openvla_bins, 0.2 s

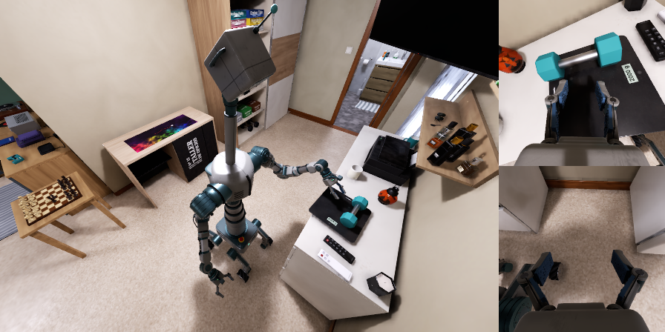R -140 804 1093, 62 76 20, -54 59 -59, 96. L 573 180 1053, 55 83 1, -82 55 -18, 48. Base. Camera 1789, 0 -70 -71

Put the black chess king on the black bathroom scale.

128 128 128 128 128 128 255 122 126 129 118 102 121 128 128 128 128
